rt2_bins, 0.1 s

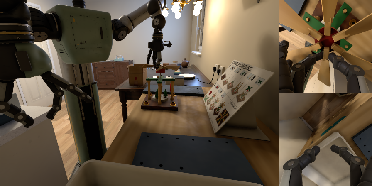R 522 -383 241, 0 2 -100, 10 99 2, 23, tips 0 -21 145, 23 102 129, 0 19 147, -23 102 129. L 361 271 256, -10 1 -99, 85 -52 -9, 8, tips 0 15 145, 23 -83 143, 0 -10 147, -23 -83 143. Base. Camera 867 -437 371, -64 70 -32, 74 67 -5

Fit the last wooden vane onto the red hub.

0 128 128 128 128 128 128 209 128 128 128 128 128 128 128 128 128 128 128 128 128 128 128 128 128 128 255 128 129 128 128 128 128 128 126 129 128 128 128 128 128 128
